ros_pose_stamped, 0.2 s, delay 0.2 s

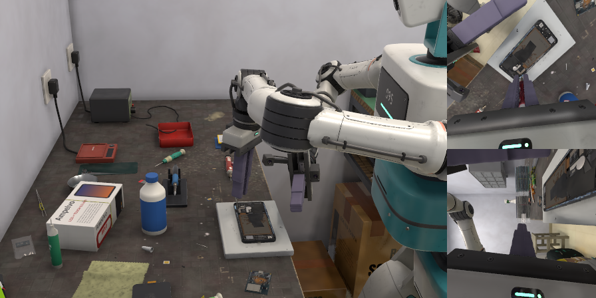R 310 -2 86, 15 99 -6, -16 -3 -99, 0. L 432 -88 72, 7 -3 -100, 50 87 1, 11. Base. Camera 432 973 646, 3 -91 -41, -100 -4 1
right_pose: {position: {x: 0.3104, y: -0.0024, z: 0.0865}, orientation: {x: -0.718, y: 0.110, z: 0.001, w: 0.687}}
right_gripper: {position: 0.0000}
left_pose: {position: {x: 0.4324, y: -0.0883, z: 0.0719}, orientation: {x: 0.257, y: 0.966, z: -0.007, w: 0.040}}
left_gripper: {position: 0.0112}
base: {forward: 0.0000, left: 0.0000, turn_left: 0.000}

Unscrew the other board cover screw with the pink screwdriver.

right_pose: {position: {x: 0.3109, y: -0.0026, z: 0.0861}, orientation: {x: -0.718, y: 0.110, z: 0.002, w: 0.687}}
right_gripper: {position: 0.0002}
left_pose: {position: {x: 0.4320, y: -0.0929, z: 0.0680}, orientation: {x: -0.205, y: 0.978, z: 0.011, w: 0.041}}
left_gripper: {position: 0.0000}
